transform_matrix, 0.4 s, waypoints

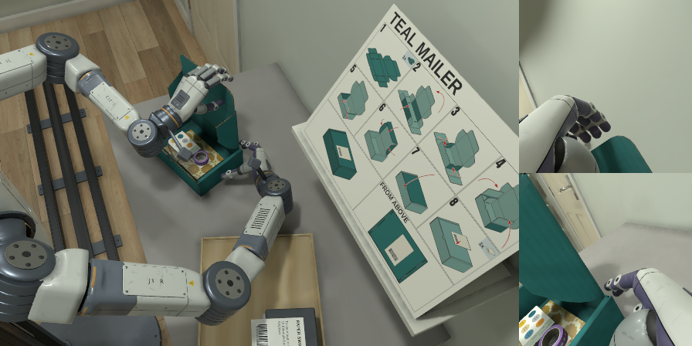R 615 -67 54, -33 80 -50, 93 37 -1, 96, tips 15 -12 123, 24 105 124, 7 106 125, -10 40 67, -21 39 60. L 634 -15 275, 89 3 -45, -45 -2 -89, 54, tips 15 -12 124, 21 -82 125, 4 -82 125, -13 -83 122, -27 -84 109. Base. Camera 170 -659 1096, 37 41 -83, 74 -67 0
right matrix: -0.183 0.927 -0.327 0.615 0.467 0.375 0.801 -0.067 0.865 -0.007 -0.502 0.054; gripper: 0.096; thumb: 0.015 -0.012 0.123; index: 0.024 0.105 0.124; middle: 0.007 0.106 0.125; ring: -0.010 0.040 0.067; little: -0.021 0.039 0.060
left matrix: 0.037 -0.447 0.894 0.634 -0.999 -0.023 0.030 -0.015 0.007 -0.894 -0.447 0.275; gripper: 0.054; thumb: 0.015 -0.012 0.124; index: 0.021 -0.082 0.125; middle: 0.004 -0.082 0.125; ring: -0.013 -0.083 0.122; little: -0.027 -0.084 0.109
base: 0.000 0.000 0.000

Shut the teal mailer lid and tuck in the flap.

right matrix: -0.183 0.927 -0.327 0.611 0.468 0.374 0.800 -0.065 0.864 -0.007 -0.503 0.054; index: 0.024 0.105 0.125; middle: 0.007 0.107 0.125; ring: -0.011 0.040 0.067
left matrix: 0.035 -0.450 0.892 0.637 -0.999 -0.017 0.031 -0.015 0.001 -0.893 -0.451 0.267; gripper: 0.055; index: 0.021 -0.081 0.126; middle: 0.004 -0.081 0.125; ring: -0.013 -0.082 0.122
base: 0.000 -0.001 0.000
